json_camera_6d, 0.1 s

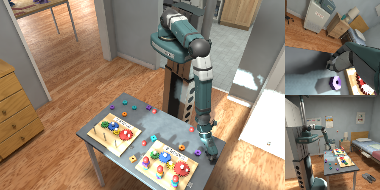R 368 343 1109, 2 74 67, 30 64 -71, 6, tips 16 33 125, 16 64 125, 6 44 74. Base. Camera 1020, -2 -74 -67
{"arm": {"position": [0.368, 0.343, 1.109], "rotation": [0.954, -0.215, 0.209, 0.299, 0.638, -0.709], "gripper": 0.006, "thumb": [0.016, 0.033, 0.125], "index": [0.016, 0.064, 0.125], "middle": [0.006, 0.044, 0.074]}, "base": [0.000, 0.000, 0.000]}

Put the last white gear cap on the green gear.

{"arm": {"position": [0.368, 0.343, 1.109], "rotation": [0.955, -0.211, 0.210, 0.297, 0.639, -0.710], "gripper": 0.000, "thumb": [0.016, 0.039, 0.124], "index": [0.016, 0.060, 0.125], "middle": [0.006, 0.044, 0.075]}, "base": [0.000, 0.000, 0.000]}
